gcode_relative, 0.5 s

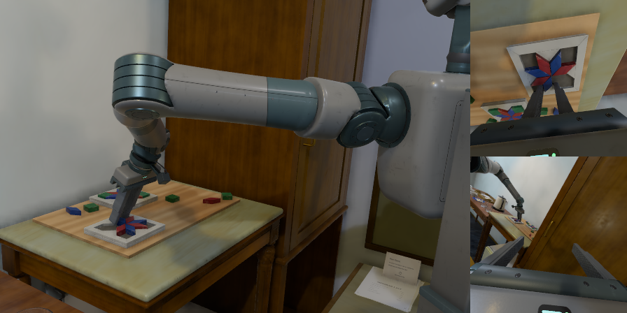R 457 -269 304, 35 93 -7, 88 -30 37, 128. L 445 680 42, 32 28 -91, -67 75 0, 29. Base. Camera -722 767 509, 92 -32 -24, -31 -95 6

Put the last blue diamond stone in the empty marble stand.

T2 G91 G1 X15.6 Y15.1 Z27.9 A-0.1 B0.0 C-2.5 S36.7
